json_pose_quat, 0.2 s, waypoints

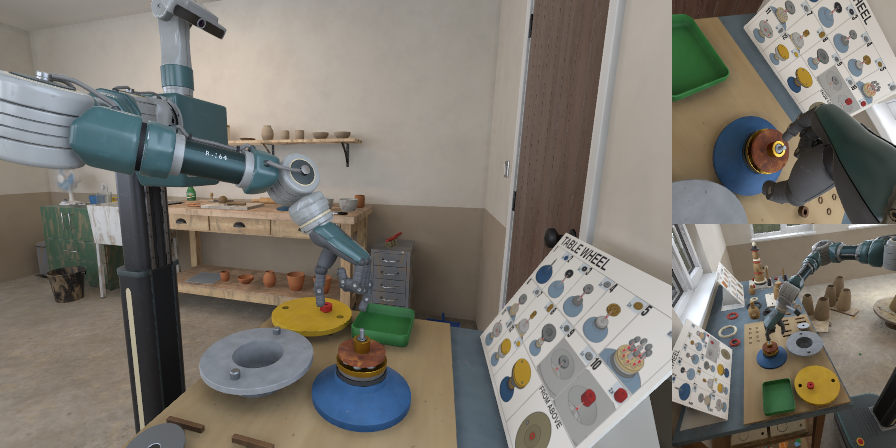R 551 -214 172, -7 -14 -99, 95 29 -10, 38, tips 15 10 125, 15 83 126, 6 44 75, -10 40 66, -21 39 60. Base. Camera 701 -738 400, -29 94 -17, 95 30 1
{"arm": {"position": [0.551, -0.214, 0.172], "rotation": [0.015, 0.590, 0.803, -0.076], "gripper": 0.038, "thumb": [0.015, 0.010, 0.125], "index": [0.015, 0.083, 0.126], "middle": [0.006, 0.044, 0.075], "ring": [-0.010, 0.040, 0.066], "little": [-0.021, 0.039, 0.060]}, "base": [0.000, 0.000, 0.000]}

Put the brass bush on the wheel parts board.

{"arm": {"position": [0.580, -0.221, 0.163], "rotation": [0.000, 0.686, 0.727, -0.025], "thumb": [0.015, 0.011, 0.125], "middle": [0.007, 0.044, 0.074], "little": [-0.022, 0.039, 0.060]}}
